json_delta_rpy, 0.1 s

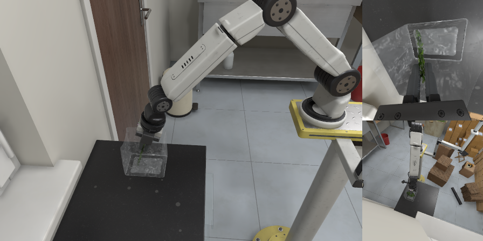R 650 135 93, 30 -1 -95, -95 2 -31, 7. Camera 486 726 712, 7 -76 -65, -100 -8 -1

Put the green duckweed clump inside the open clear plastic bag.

{"arm": {"position": {"x": -0.1, "y": 0.0, "z": -5.9}, "grip": 0.07}}
